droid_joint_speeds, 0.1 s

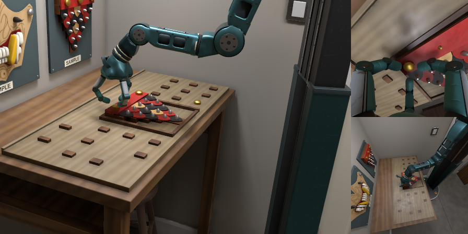R joints 7 9 86 8 -56 168, 502 -38 64, 0 0 -100, -100 -5 0, 38, tips 0 -27 136, 23 13 136, -24 14 136. Torso joints 841. Base. Camera 336 1295 601, -2 -92 -39, -100 -1 7

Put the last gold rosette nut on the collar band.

[0.00, 0.00, 0.02, 0.00, -0.02, 0.00, 0.75, 0.000, 0.000, 0.000, 0.000, 0.000, 0.000, 0.000, 0.000, 0.000, -0.006, 0.000, 0.000, 0.00]
